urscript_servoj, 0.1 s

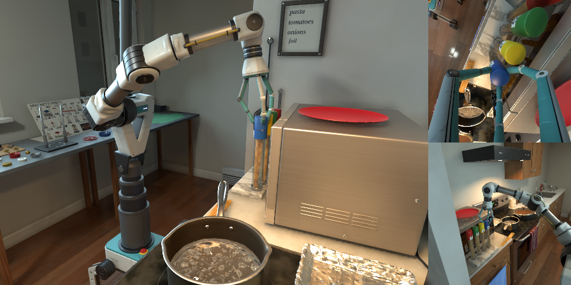R joints 131 19 -110 48 -66 97 -153, 704 -117 1197, 19 -1 -98, 98 -2 19, 38, tips 0 -26 198, 21 13 198, -23 13 199. Torso joints 277. Base. Camera 949 -994 1384, -41 86 -29, 90 44 2
servoj([2.2864, 0.3288, -1.9209, 0.8291, -1.1518, 1.6963, -2.6702])
rq_move(199)
set_thumb([0.000, -0.026, 0.198])
set_index([0.021, 0.013, 0.198])
set_middle([-0.023, 0.013, 0.199])
set_torso([0.277])
set_base([0.000, 0.000, 0.0000])

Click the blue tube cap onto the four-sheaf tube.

servoj([2.2822, 0.3280, -1.9210, 0.8318, -1.1522, 1.6900, -2.6687])
rq_move(221)
set_thumb([0.001, -0.001, 0.191])
set_index([-0.014, -0.010, 0.182])
set_middle([0.009, -0.007, 0.186])
set_base([0.000, 0.000, 0.0001])
